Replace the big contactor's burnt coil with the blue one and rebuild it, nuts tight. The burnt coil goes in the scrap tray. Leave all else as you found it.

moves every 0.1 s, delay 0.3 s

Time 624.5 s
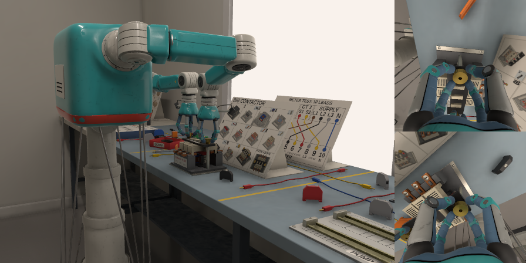C509 R514565612500600500440500420032t500477623i522500623m500522624r477500623e535488547 L495566645500600499497501600032t500523623i522500623m500477623r478500623e447518699

hold
R499499500
Rt500506500i494500500m500494500r505500500 Lt500495500i496500500m500505500r504500500
hold
Rt500506500m500494500r505500500 Lt500495500i496500500
Rt500504500i499500500m500498500r505500500 Lt500495500i495500500m500505500r504500500
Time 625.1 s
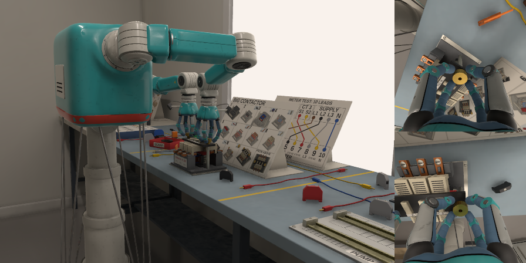C509 R514565612500600500466500406031t500477623i522500623m500522624r477500623e535487547 L494566645500600499469501595032t500523623i522500623m500477623r478500623e446518699

Rt500504498i494500497m500493497r505500498 Lt500499500i495500500m500500499r499500500
Rt500510495i485500493m500484492r513500494 Lt500494497i492500497m500509496r508500497
Rt500512493i481500490m500481490r516500491 Lt500489494i484500492m500517491r516500492
Rr515500492 Lt500486492i481500489m500521489r520500489
R499498500500513500500i483500491 L500499499500512500500t500489495i485500492m500517492r516500492
R499498500500535500500 L500498499501534500500t500490495
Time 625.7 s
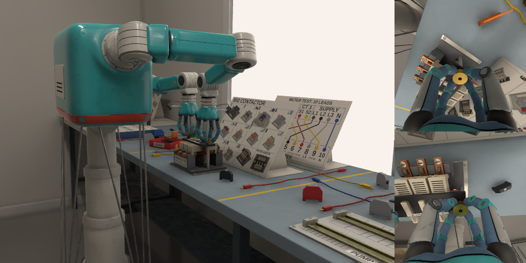C509 R514565612500600500466500406021t500483623i517500623m500518624r483500623e535487547 L494566645500600500469500595022t500517623i517500623m500481623r482500623e446518699

R499498500501549500500 L499498499501550500500t500489495i485500492
R499498500501554500500e500501500 L499499499500555500500t500488494i483500491m500517491r516500492
R499498500500555500500t500512494i481500490m500480489r516500491 L499498499500555500500m500518491
R499498500500556500500t500511495i483500492m500482491r514500493 L499498499501556500500i483500490r517500491
R499498500500556500500t500512494i481500490m500480490r516500492 L499499499501556500500t500487493i482500489m500519490r518500490
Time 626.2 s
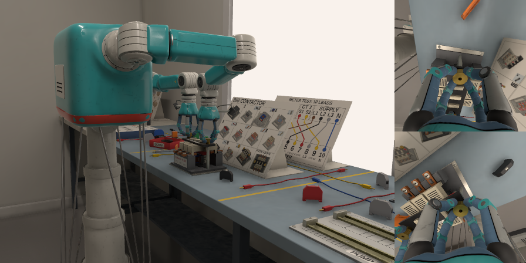C509 R514565612500600501416501446021t500484623i517500623m500518623r483500623e535488547 L494566645500600500532500595021t500517623i517500623m500482622r482500622e448514701

R499498500500556500500t500514492i479500488m500478488r518500490 L499498499500555500500t500486493i481500489r519500490
R499498500501555500500t500513494i481500490m501480490r516500492e500503499 L499498499500555500500m500520489
R499498500501555500500t500512494i482500491m501482491r515500492 L499498499501555500500t500486492
R499498500500556500500t500513493i480500489m501480489r517500491 L498498499501556500500i480500489m500521489r520500490
R499498500500556500500t500515491i478500487m501478487r519500489e500503499 L498498499500556500500t500485492i479500488r520500489
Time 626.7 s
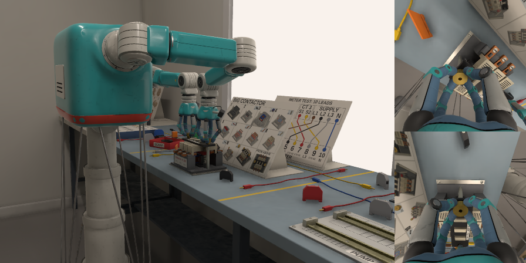C509 R514565612500600500411500545021t500483623i517500623m500517623r483500623e535491546 L495566645500600500598500520021t500517623i517500622m500482622r483500622e450507702

R499498500501555500500t500516491i477500486m501477486r520500488 L498498499500555500500
R499498500501555500500i477500487m501477487 L498498499501555500500
R499497500500556500500m501477487 L498498499501556500500
R499497500500556500500e500503499 L498498500501556500500
R499498500500544500500 L499498500500544500500
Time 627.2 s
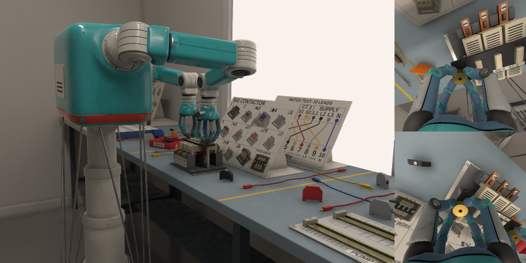C509 R514565612500600500494500600020t500484623i517500623m500517623r483500622e535493545 L495566645500600500567500426021t500516623i517500622m500482622r483500622e451501702

R499497500500521500500 L499498500500521500500
R499497500500506500500 L499498500500506500500
hold
hold
hold
